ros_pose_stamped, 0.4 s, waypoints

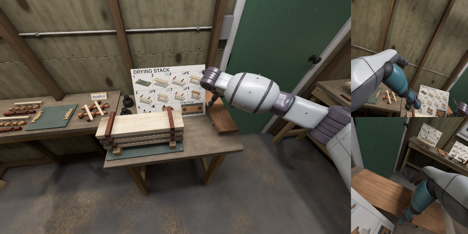R 751 -342 942, 16 -1 -99, 3 -100 2, 119, tips 21 -14 152, 30 128 154, 6 130 155. L 491 442 1440, 44 -73 -51, -90 -36 -26, 119, tips 21 14 152, 30 -130 154, 6 -130 154. Base. Camera 183 -9 1467, 68 -7 -73, -11 -99 0
right_pose: {position: {x: 0.7506, y: -0.3417, z: 0.9418}, orientation: {x: 0.997, y: 0.015, z: 0.079, w: 0.007}}
right_gripper: {position: 0.1190}
right_thumb: {thumb_x: 0.0210, thumb_y: -0.0137, thumb_z: 0.1518}
right_index: {index_x: 0.0300, index_y: 0.1278, index_z: 0.1542}
right_middle: {middle_x: 0.0057, middle_y: 0.1297, middle_z: 0.1547}
left_pose: {position: {x: 0.4911, y: 0.4417, z: 1.4404}, orientation: {x: 0.683, y: -0.540, z: 0.461, w: 0.173}}
left_gripper: {position: 0.1190}
left_thumb: {thumb_x: 0.0214, thumb_y: 0.0135, thumb_z: 0.1519}
left_index: {index_x: 0.0299, index_y: -0.1296, index_z: 0.1536}
left_middle: {middle_x: 0.0058, middle_y: -0.1301, middle_z: 0.1545}
base: {forward: 0.0000, left: 0.0000, turn_left: 0.000}

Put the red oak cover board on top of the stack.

right_pose: {position: {x: 0.7485, y: -0.3386, z: 0.9041}, orientation: {x: 0.997, y: 0.017, z: 0.081, w: 0.007}}
right_thumb: {thumb_x: 0.0210, thumb_y: -0.0139, thumb_z: 0.1525}
right_index: {index_x: 0.0301, index_y: 0.1300, index_z: 0.1539}
right_middle: {middle_x: 0.0057, middle_y: 0.1299, middle_z: 0.1547}
left_pose: {position: {x: 0.4910, y: 0.4417, z: 1.4402}, orientation: {x: 0.683, y: -0.540, z: 0.461, w: 0.173}}
left_index: {index_x: 0.0299, index_y: -0.1295, index_z: 0.1536}
left_middle: {middle_x: 0.0058, middle_y: -0.1300, middle_z: 0.1545}
base: {forward: 0.0000, left: -0.0002, turn_left: 0.000}
